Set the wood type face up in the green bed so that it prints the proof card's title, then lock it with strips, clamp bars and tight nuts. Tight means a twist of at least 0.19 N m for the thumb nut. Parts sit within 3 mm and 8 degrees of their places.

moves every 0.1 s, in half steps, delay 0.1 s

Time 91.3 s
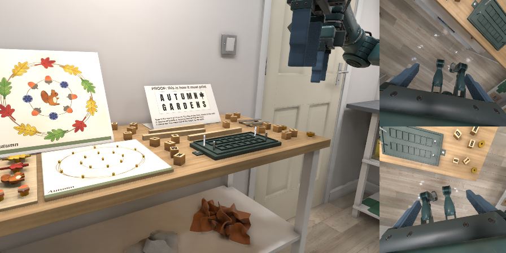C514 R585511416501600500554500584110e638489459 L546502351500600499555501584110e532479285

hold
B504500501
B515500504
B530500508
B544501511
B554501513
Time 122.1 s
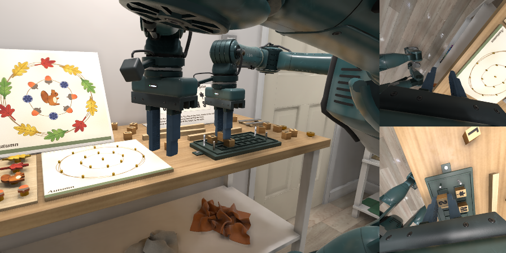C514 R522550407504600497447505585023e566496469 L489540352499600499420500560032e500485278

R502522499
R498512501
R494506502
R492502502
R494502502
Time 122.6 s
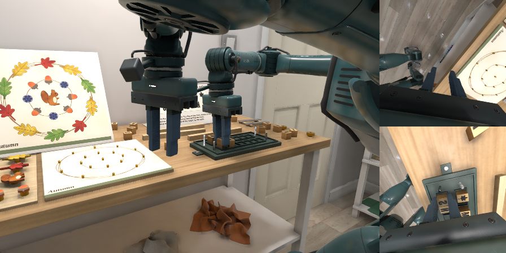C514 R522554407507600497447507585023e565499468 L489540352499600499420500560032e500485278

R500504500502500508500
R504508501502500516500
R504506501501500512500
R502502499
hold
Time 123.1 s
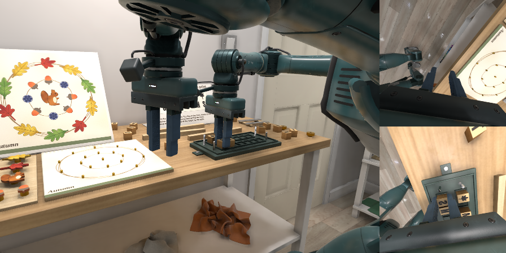C514 R522555407500600498447502585023e566499469 L489540352499600499420500560032e500485278

hold
R502500499500500500515
R502500499500500500509
R500500500
hold
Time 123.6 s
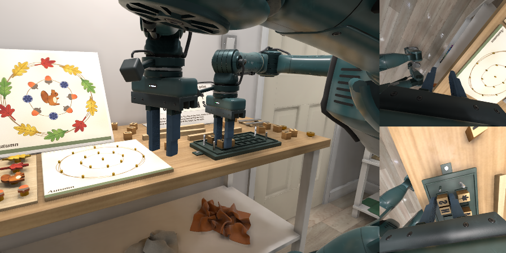C514 R522555407500600498447502585032e566499469 L489540352499600499420500560032e500485278

R500496500500500500504
R500478500
R502458506500504500500
R506450536500524500500
R512454571500548500500
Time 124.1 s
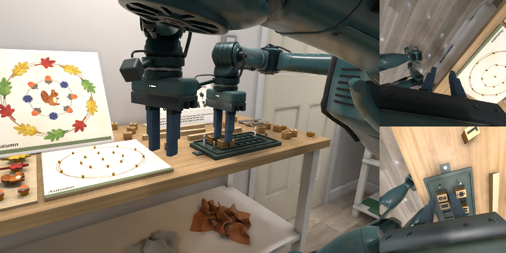C514 R522549408500600498449502586036e567497469 L489540352499600499420500560032e500485278

R517472601499566498500
R519490615499576498500e579490556
R520500621501582498500
R521500623501582498500
R521500623501582498500
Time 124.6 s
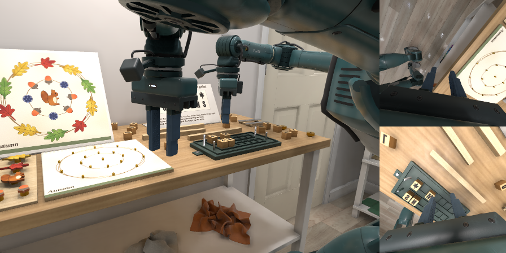C514 R527544436501600498512502599036e584493482 L489540352499600499420500560032e500485278

R521500623502582499500
R520500621502582499500
R521500623500582500500
R520500621499580498500
R520500621499580498500e542496509
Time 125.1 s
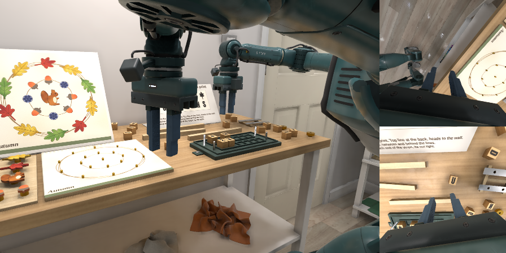C514 R533544469500600498577501564036e603495490 L489540352500600499420500560032e500485278

R520500621501582498500
R519500624502582499500
R520502621502580499500
R519504617502578499500
R517514603502570499500
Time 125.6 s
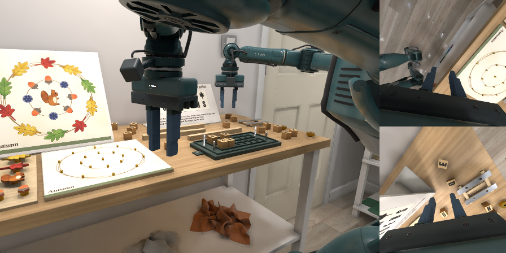C514 R537545498501600498600499501036e612495491 L489540352499600499420500560032e500485278

R512526586500558500500
R507534554500534500500
R503532524502514499500
R500518506502504499500
hold
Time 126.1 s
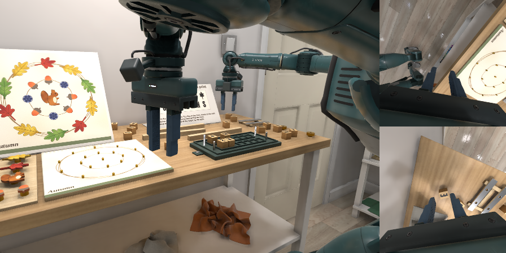C514 R541552517501600498591498459036e611498491 L489540352499600499420500560032e500485278

hold
hold
hold
R504516499
R508532498
R506532498
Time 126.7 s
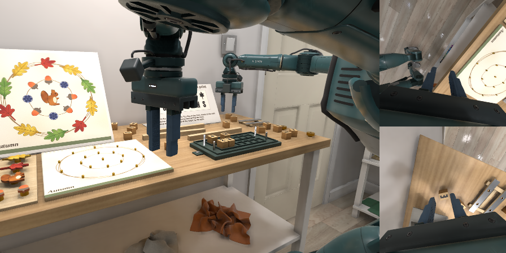C514 R541554517501600499591499459036e611498492 L489540352499600499420500560032e500485278

R502520499500500500464
R500510500
R500504500
hold
R500498500
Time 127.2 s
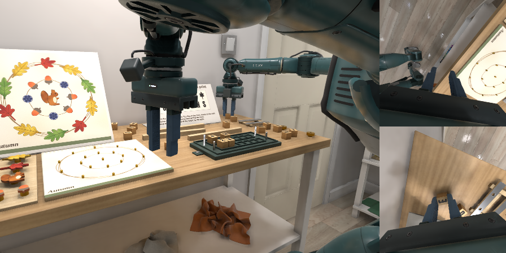C514 R542558517501600499591498459023e612500492 L489540352499600499420500560032e500485278

R500478500
R500458494500494500500
R498448465500474500500
R495452431500450500500e515478500
R490470401500430500500
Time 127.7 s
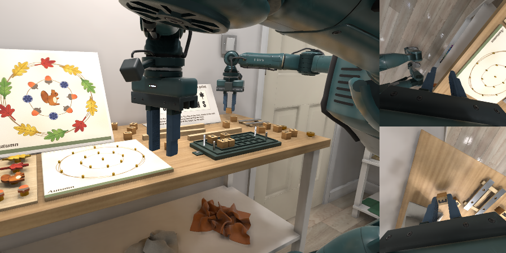C514 R541549512501600499596499471023e613498492 L489540352499600499420500560032e500485278

R489490382500418500500
R489500374498412501500
R489500374498410501500
R489500374498410501500
R487502375498410501500e463494494
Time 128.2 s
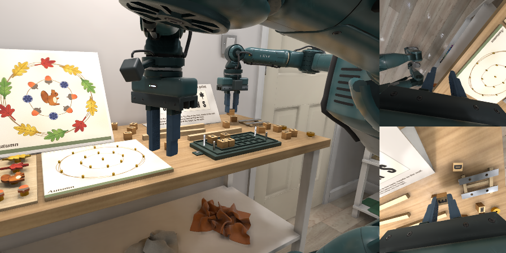C514 R538547481501600499589499546023e613496492 L489540352499600499420500560032e500485278

R489502374498410501500e456492492
R489500374498410501500e449494490
R489500374499412502500e439494484
R487502377499412502500
R487500377500412500500
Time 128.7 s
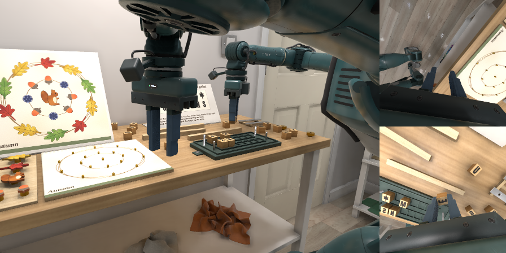C514 R535547447500600499527501596023e601495489 L489540352499600499420500560032e500485278

R489500376500412500500
R490502384498416501500
R491504396498426501500
R493506425498446501500
R495508454499468502500
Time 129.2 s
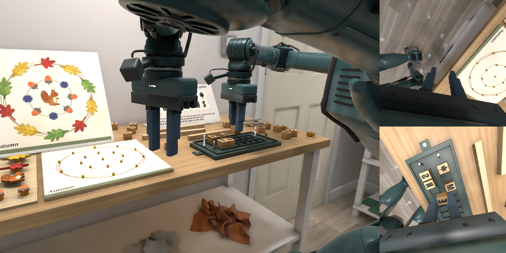C514 R533547417501600499454502589023e579495479 L489540352499600499420500560032e500485278

R498506480498486501500
R500502494500496500500
hold
hold
R501512502500500492500
R501524502499500484500
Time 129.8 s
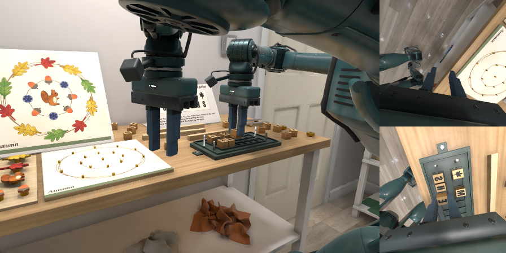C514 R532548413501600498446502584023e575495476 L489540352499600499420500560032e500485278

R500528500498500486500
R502522499
R498512501
R494506502
R492504500
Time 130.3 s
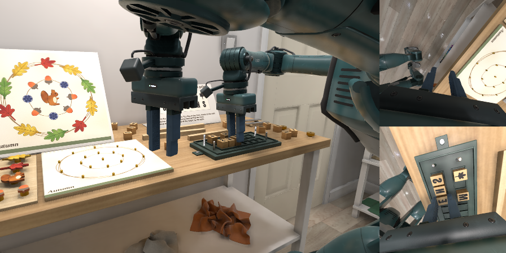C514 R532553414509600497446507584023e573498475 L489540352499600499420500560032e500485278

R492502500501500502500
R496506499501500510500
R499510498503500518500
R499508498502500514500
hold
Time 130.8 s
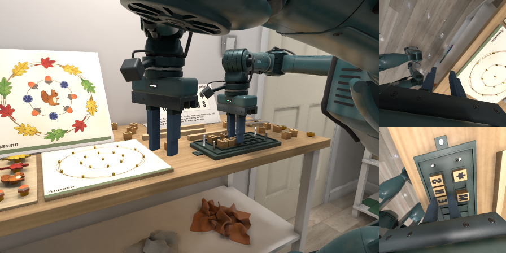C514 R532554414506600498446505584023e574499476 L489540352499600499420500560032e500485278

hold
R500500500500500500500
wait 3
R498500501500500500515
R500500500500500500509
R500500500
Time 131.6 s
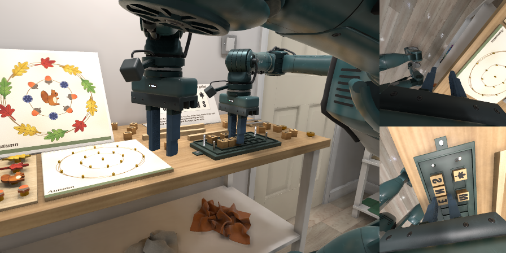C514 R532554414502600499446501584023e574498476 L489540352499600499420500560032e500485278

hold
R500500500500500500504
R501484504
R501464510
R506460548
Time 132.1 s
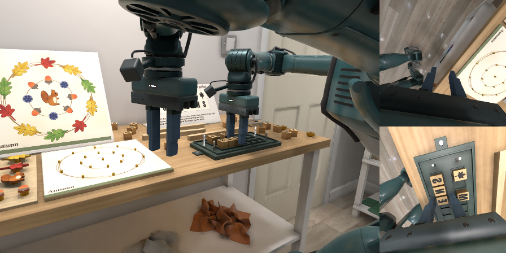C514 R532553414502600500446501584036e574498476 L489540352499600499420500560032e500485278

R512472594
R519486624498500501500
R518494628
R514498598e565548529 Le500500500
R508502558502504499500e531574512
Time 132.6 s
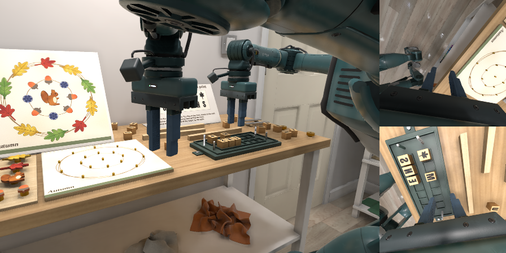C514 R536547438501600498446502584036e593497487 L489540352499600499420500560032e500485278

R505504526502506499500e511546503
Re502508499
R500498500
hold
hold
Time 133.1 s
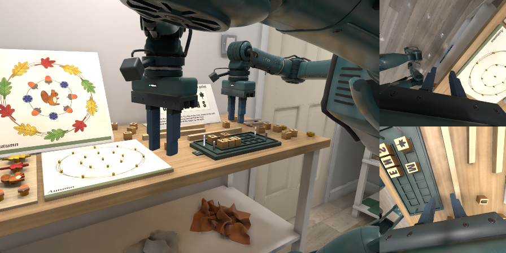C514 R537547445501600499448501585036e597505488 L489540352499600499420500560032e500485278

L500500500
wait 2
R502500522500522500500
R506502548500546500500
R510502572500568500500
R512502584500582500500
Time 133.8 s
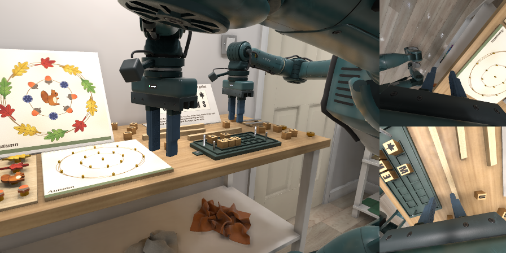C514 R537547450501600499462501592036e600506489 L489540352499600499420500560032e500485278

R513504590500588500500
R514504592500588500500
R514504592500588500500
R512502592500590500500
R512502592499590498500
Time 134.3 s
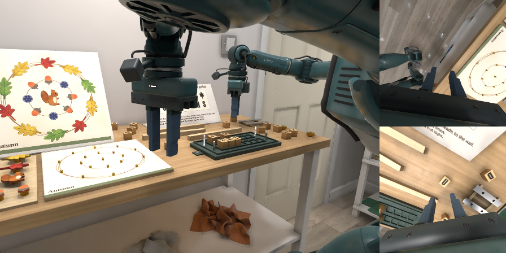C514 R541548473501600498538501592036e613506492 L489540352499600499420500560032e500485278

R511504590499588498500
R513506590502588499500
R512510586502584499500e517494501
R509514566502564499500
R505516540500538500500
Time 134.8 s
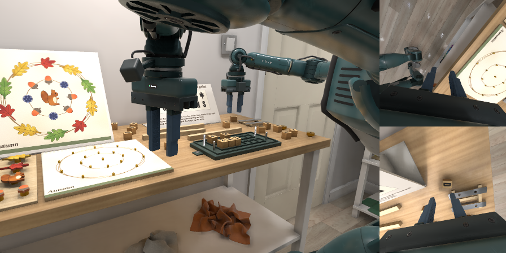C514 R544550497501600498593500536036e618505492 L489540352499600499420500560032e500485278

R503510518500516500500
hold
hold
hold
hold
R499516498
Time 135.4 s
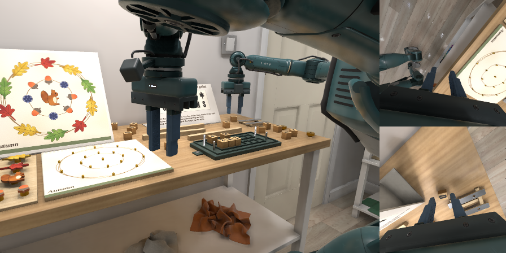C514 R545552503501600498598500519036e619505492 L489540352499600499420500560032e500485278

R499532498500502500500
R500532500
R500522500500500500464
R500510500
hold
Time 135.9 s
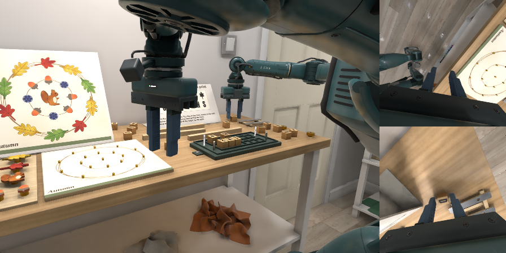C514 R545557503501600498598500518035e619507492 L489540352499600499420500560032e500485278

hold
R500498500
R500480500
R500458494500502500500
R497448468500514500500
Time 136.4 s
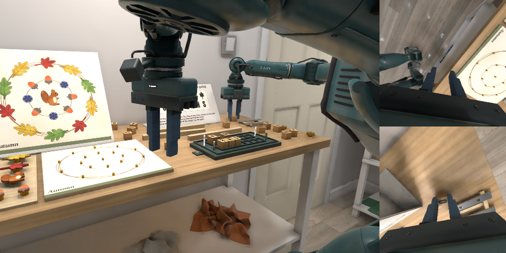C514 R545556503501600498598500518023e619507492 L489540352499600499420500560032e500485278

R494452435500526500500
R491470405500536500500
R491488388499544498500
R491500380499548498500
R489502381499548498500
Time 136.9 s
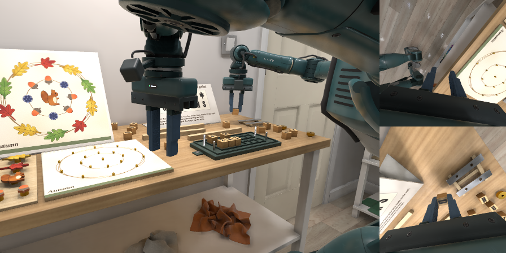C514 R543547484500600499600500493023e617505492 L489540352499600499420500560032e500485278

R488502379498548499500e455502494
R488500379498548501500e448496492
R490500378500548500500
R491502380500548500500
R489500381500548500500
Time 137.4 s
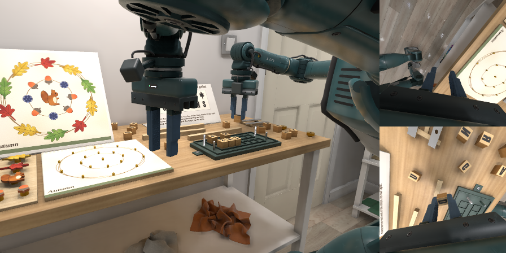C514 R541547456500600499589499455023e604505490 L489540352499600499420500560032e500485278

R489500382498548499500
R489502389498546499500
R490504401498540501500
R494506429500530500500
R497508455500518500500
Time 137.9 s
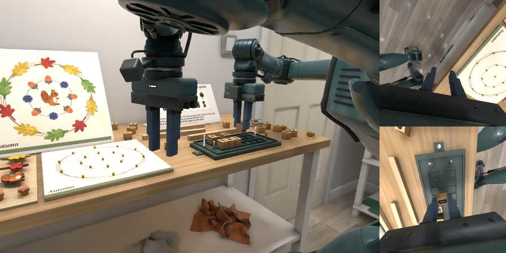C514 R538547423501600499561499421023e583506482 L489540352499600499420500560032e500485278

R498506480
R498502494498502501500
hold
R501500502
hold
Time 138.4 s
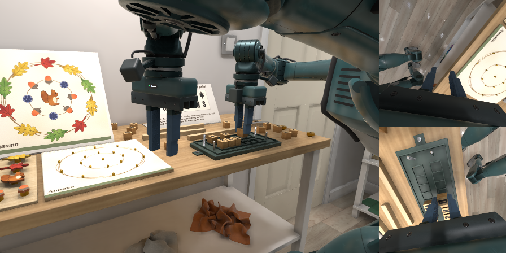C514 R537548416501600498554498416023e578507479 L489540352499600499420500560032e500485278

R501502502502502501500
R501504504
R501514502495502504500
R500524500487502504500
R500526500488500503500
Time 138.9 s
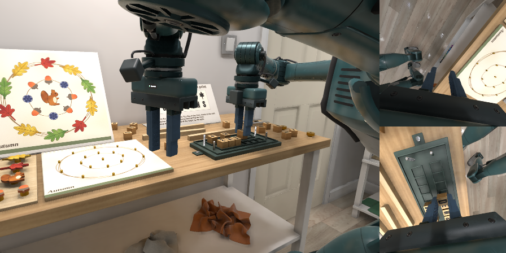C514 R537550417499600496553497415023e579507480 L489540352499600499420500560032e500485278

R500520500
R500512500
R501508504
R502506508
R503504510
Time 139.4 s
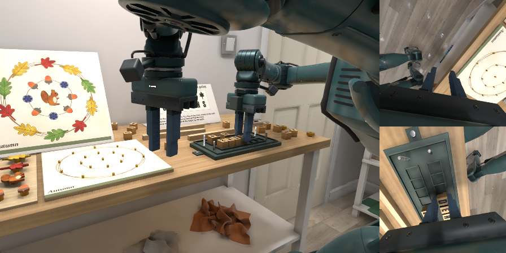C514 R537554417498600492553495416023e583511481 L489540352499600499420500560032e500485278

R502506506510502497500
R501510502517502495500
hold
R501506502506500498500
hold
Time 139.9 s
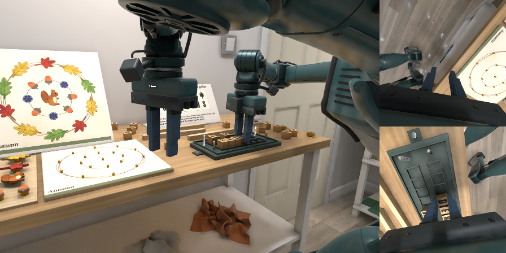C514 R537554417499600499553499415023e580510479 L489540352499600499420500560032e500485278

hold
R500500500500500500500
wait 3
R500500500500500500515
R500500500500500500509
hold
hold
